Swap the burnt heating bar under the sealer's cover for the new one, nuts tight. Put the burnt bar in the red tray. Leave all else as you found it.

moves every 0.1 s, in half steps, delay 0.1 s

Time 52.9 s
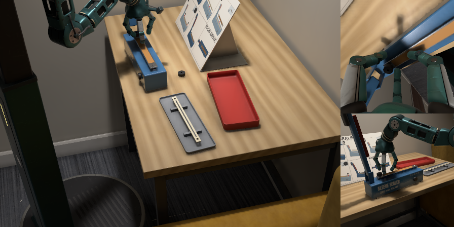C537 R461732681503600507423507437050t500465652i531518652m475514651e406690614

R505502551
R522504531m496502501
R526504503
R515500481
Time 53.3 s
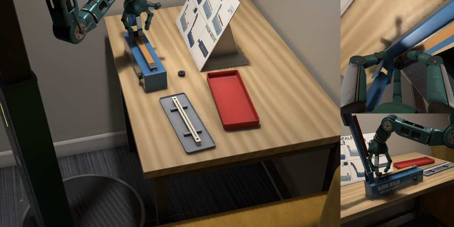C537 R460732690504600506423507437053t500465652i531518652m470517652e410689620

R503500474
R498502470m506497499
R504500471m508495498
R512500474m509495498
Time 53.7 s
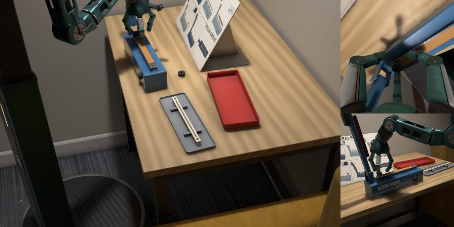C537 R461732686503600507423507437059t500465652i531518652m463521654e409689618

R516500479m510494497
R506498481m512493497
R493496486m512493497
R477496503m510494498
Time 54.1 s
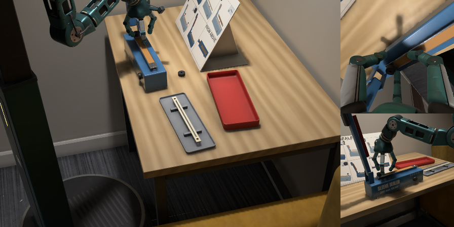C537 R463732681503600506423507437056t500465652i531518652m467519652e407689616

R468498525m500500501
R483498546m496503501
R505502551m494503501
R524504531m496502501
